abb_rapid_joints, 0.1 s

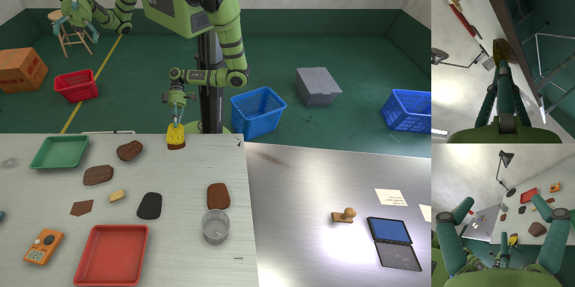R joints 9 36 -8 141 -103 49 -12, 407 -43 407, 45 89 -7, 89 -45 -11, 102. L joints -18 15 -57 105 -69 -100 12, 270 175 37, 62 64 -46, -32 -32 -89, 4. Torso joints 782. Camera 563 709 681, -43 -43 -80, -71 71 0
T_ROB_R: MoveAbsJ [8.7,35.7,-8.2,141.4,-102.7,48.8,-11.6], vmax, fine, tool0;
T_ROB_R: g_MoveTo 101.9;
T_ROB_L: MoveAbsJ [-18.4,14.7,-57.3,105.3,-68.7,-99.8,12.5], vmax, fine, tool0;
T_ROB_L: g_MoveTo 4.3;
Set_torso [782.4];

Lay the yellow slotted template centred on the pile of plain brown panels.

T_ROB_R: MoveAbsJ [8.7,35.8,-8.2,141.4,-102.7,48.8,-11.5], vmax, fine, tool0;
T_ROB_L: MoveAbsJ [-19.5,15.9,-55.9,109.4,-68.1,-99.3,10.2], vmax, fine, tool0;
T_ROB_L: g_MoveTo 0.0;
